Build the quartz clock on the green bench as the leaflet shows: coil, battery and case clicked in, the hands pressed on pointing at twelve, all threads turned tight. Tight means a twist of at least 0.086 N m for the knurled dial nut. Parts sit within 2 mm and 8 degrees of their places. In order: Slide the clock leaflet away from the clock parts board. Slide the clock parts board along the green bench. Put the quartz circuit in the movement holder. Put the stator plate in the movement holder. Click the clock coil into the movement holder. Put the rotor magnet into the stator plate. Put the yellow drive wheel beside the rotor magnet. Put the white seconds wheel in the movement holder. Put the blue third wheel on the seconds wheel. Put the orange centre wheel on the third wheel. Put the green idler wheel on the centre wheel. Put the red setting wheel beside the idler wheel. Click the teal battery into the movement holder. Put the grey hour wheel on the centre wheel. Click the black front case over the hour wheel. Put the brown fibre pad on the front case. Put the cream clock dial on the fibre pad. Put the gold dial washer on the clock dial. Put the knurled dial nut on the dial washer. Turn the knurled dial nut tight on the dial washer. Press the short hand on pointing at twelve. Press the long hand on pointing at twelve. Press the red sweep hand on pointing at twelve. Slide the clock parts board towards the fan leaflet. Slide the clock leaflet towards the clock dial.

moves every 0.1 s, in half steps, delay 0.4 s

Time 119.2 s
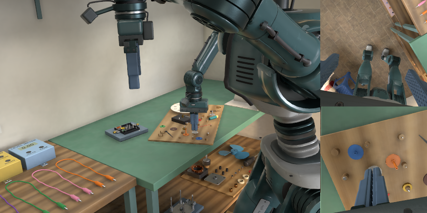C518 R530635566500600498404500527002e574525594 L485544423500600501497499600110e522500358

hold
R500484500
R497468500
R493450502500504500500
R483442504500510500500e527476492
R452448511500516500500e511500499
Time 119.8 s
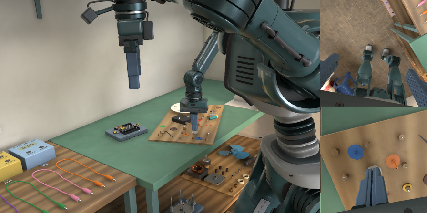C518 R530635566500600498404500527000e574525594 L485544423500600501497499600110e522500358

R422464518500520500500e482530508
R399484524500522500500e455552513
R388496528500524500500e440570513
R384500527500524500500
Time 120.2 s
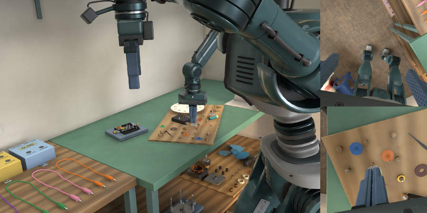C518 R528625567500600498405500530000e578519593 L485544423500600501497499600110e522500358

R384500527500524500500
R384500527500524500500
R384500527501524501500
R385500528501524501500
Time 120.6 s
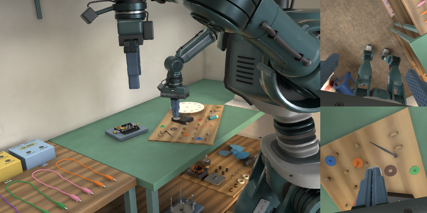C518 R511620571500600499410500543000e570530595 L485544423500600501497499600110e522500358

R387502529501524501500
R395508526501522501500
R409514523503520500500
R437528516503516500500
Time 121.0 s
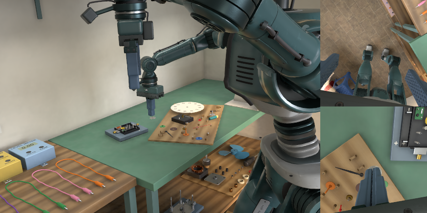C518 R485620577500600498419502559000e553545594 L485544423500600501497499600110e522500358

R464542510503512503500
R485542508
R496530504
R499516501
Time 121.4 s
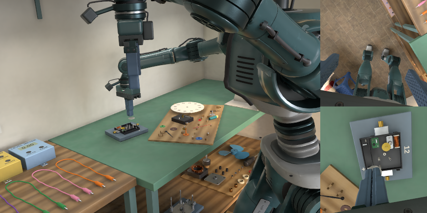C518 R462621582500600497431502572000e534556585 L485544423500600501497499600110e522500358

hold
hold
hold
hold
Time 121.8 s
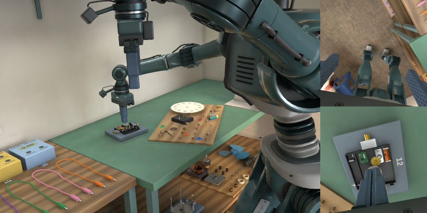C518 R455629584499600498436501577000e529560581 L485544423500600501497499600110e522500358

R501502501
hold
R500502500
R500502500
R500502500
R500502500
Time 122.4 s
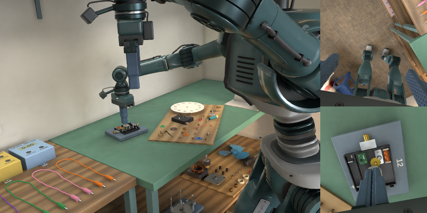C518 R455630584499600498436501577000e529560581 L485544423500600501497499600110e522500358

hold
hold
hold
R501500501
R500502503
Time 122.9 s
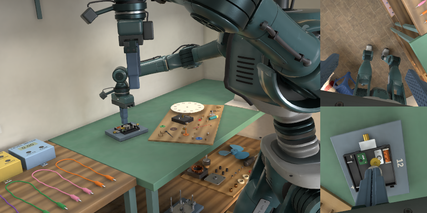C518 R455631584499600498436501577000e529561581 L485544423500600501497499600110e522500358

R499502501
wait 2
R500502500
hold
R500504500
R500504500
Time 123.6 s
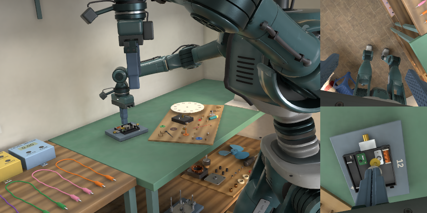C518 R455631584499600498436501577000e529561581 L485544423500600501497499600110e522500358

R500504500
hold
R500502500
hold
hold
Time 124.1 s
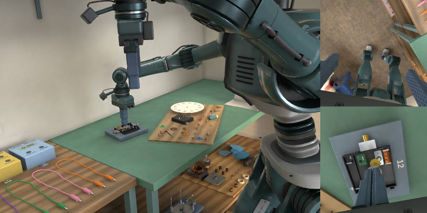C518 R455632584499600498436501577000e529561580 L485544423500600501497499600110e522500358

hold
R500500500500500500510
R500500500500500500509
hold
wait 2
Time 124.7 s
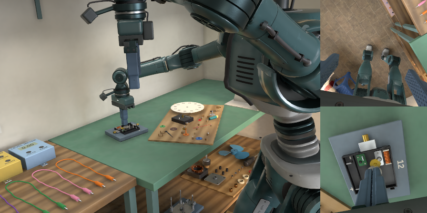C518 R455632584499600498436501577000e529561580 L485544423500600501497499600110e522500358

hold
R500484500
R503464500500500500508
R510448498500504500500e515472519
R524442492500506500500
R557456479500510500500
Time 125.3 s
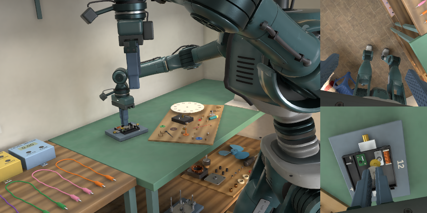C518 R455632584499600498436501577009e529561580 L485544423500600501497499600110e522500358

R588476466499514499500
R609490461499516499500
R617498458499518499500
R618502456499518499500
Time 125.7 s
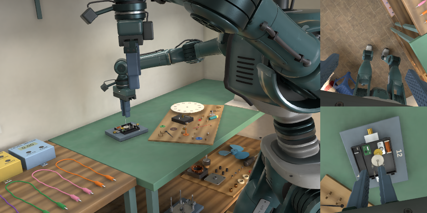C518 R458621583499600499439500579017e532556584 L485544423500600501497499600110e522500358

R618502456499518499500
R618500456499516499500
R618500456499516499500
R618502456499518499500
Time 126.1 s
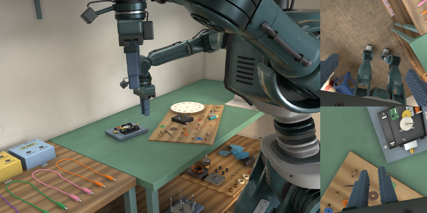C518 R479618575499600499448500585017e551547593 L485544423500600501497499600110e522500358

R618504456499518499500e556442489
R606514461499516499500
R588528466499514499500
R561546477500512497500
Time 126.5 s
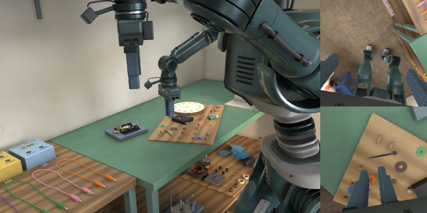C518 R508618565499600499460500592017e567532596 L485544423500600501497499600110e522500358

R532554489499510499500
R513548495
R504534498500502500500
R501516499
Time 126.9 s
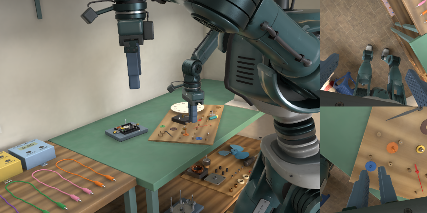C518 R529623557500600499472501596017e577521594 L486544423500600501497499600110e522500358

hold
hold
R499514501
R499528501
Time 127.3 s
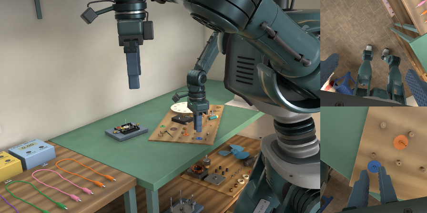C518 R532632556500600499475501597017e573526595 L485544423500600501497499600110e522500358

R500530500
R500524500
R500518500
R500514500
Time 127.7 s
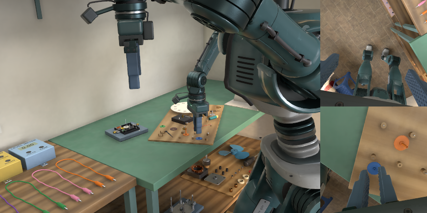C518 R532634556500600499475501597017e572527595 L485544423500600501497499600110e522500358

R500508500
R500504500
hold
R500500500500500500497
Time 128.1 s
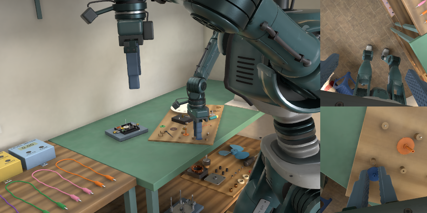C518 R532639556500600499475501597017e569531595 L485544423500600501497499600110e522500358

R500500500500500500496
hold
R500500500500500500497
hold
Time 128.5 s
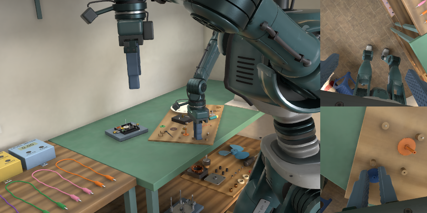C518 R532640556500600499476501597017e569532596 L485544423500600501497499600110e522500358

R500500500500500500497
hold
hold
hold
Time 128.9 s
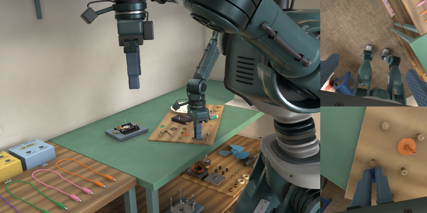C518 R532640556500600499476501597009e569532596 L485544423500600501497499600110e522500358

hold
R500484500500500500496
R500466500500502500497
R497446500500510500500
R490434505500520500508
R472424513500528500500
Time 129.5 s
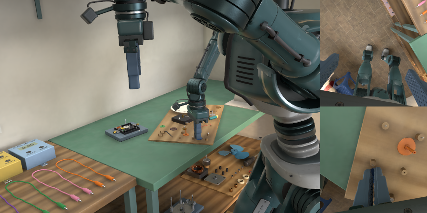C518 R532640556500600499476501597005e569532595 L485544423500600501497499600110e522500358

R450426522501534499500
R422450535500536500500
R399480546500538500500
R388498549499540499500
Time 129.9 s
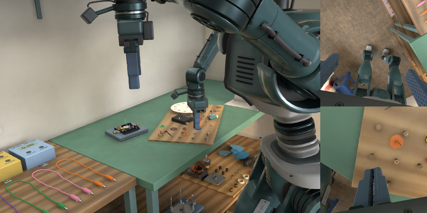C518 R530627557500600499486501599005e574524594 L485544423500600501497499600110e522500358

R386502550500540500500
R388500549501540501500
R389500550501540501500
R389500550501540501500
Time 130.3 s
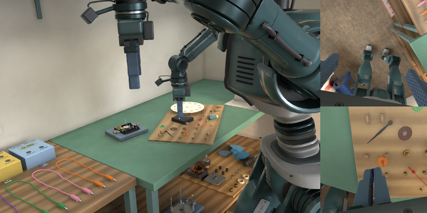C518 R512618565500600499513501599005e573526595 L485544423500600501497499600110e522500358

R386502550501540501500e420556481
R388502549501540501500e414548473
R389502550503540500500e408546462
R404518545503538500500
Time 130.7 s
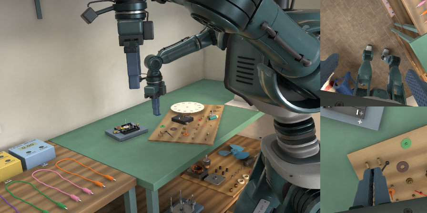C518 R488618576500600498543501590005e559540595 L485544423500600501497499600110e522500358

R421534536503532500500
R453550522503520503500
R483556509503510503500
R499548504
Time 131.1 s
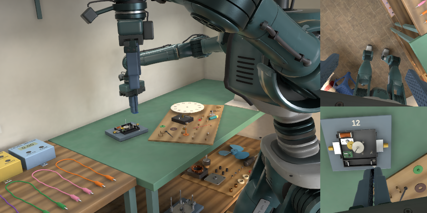C518 R464619586501600497568501574005e540552589 L485544423500600501497499600110e522500358

R500532503
R501518501
R501506501
hold
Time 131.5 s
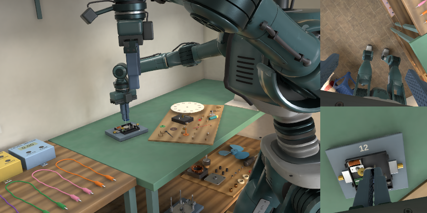C518 R455628589500600498577501564005e529559581 L485544423500600501497499600110e522500358

hold
hold
R499502499
hold
R500502500
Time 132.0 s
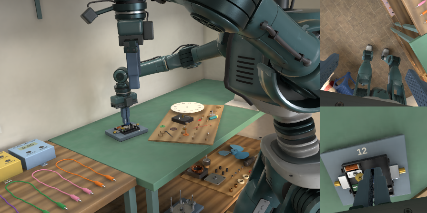C518 R455632590500600498577501564005e528560580 L485544423500600501497499600110e522500358

R500502500
hold
hold
R501502499
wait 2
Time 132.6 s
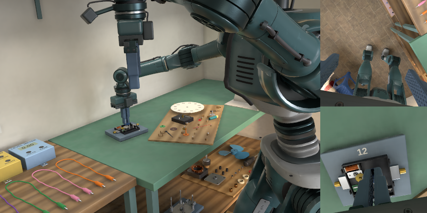C518 R455633590500600498577501564005e528561580 L485544423500600501497499600110e522500358

R500500503
R499502501
hold
hold
hold
